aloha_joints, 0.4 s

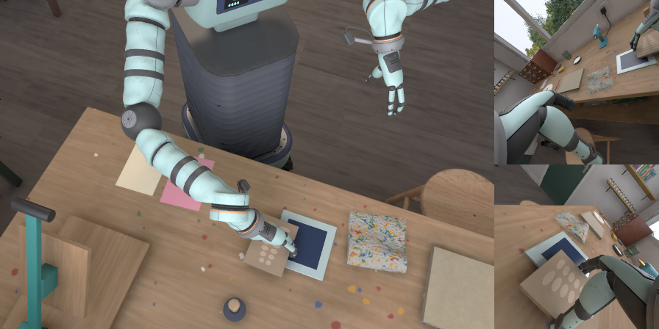R joints 61 41 -35 66 90 -69 -3, 665 -198 27, 0 1 -100, 72 69 1, 81, tips 13 -11 102, 17 91 103, 3 92 104. L joints 80 64 -51 127 95 -112 112, 500 155 205, 0 0 -100, -100 0 0, 81, tips 13 10 103, 18 -89 104, 3 -89 105. Torso joints 178. Camera 888 -377 968, -41 20 -89, 42 91 1
[1.393, 1.123, -0.889, 2.210, 1.661, -1.961, 1.957, 1.00, 0.013, 0.010, 0.103, 0.018, -0.089, 0.104, 0.003, -0.089, 0.105, 1.071, 0.711, -0.617, 1.146, 1.565, -1.207, -0.059, 1.00, 0.013, -0.011, 0.102, 0.017, 0.091, 0.103, 0.003, 0.092, 0.104, 0.178]

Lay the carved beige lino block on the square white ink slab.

[1.393, 1.124, -0.889, 2.212, 1.661, -1.961, 1.958, 1.00, 0.013, 0.010, 0.103, 0.018, -0.089, 0.104, 0.003, -0.089, 0.105, 1.186, 0.559, -0.656, 0.979, 1.510, -1.180, -0.072, 0.94, 0.012, -0.001, 0.104, 0.017, 0.081, 0.106, 0.004, 0.085, 0.105, 0.178]
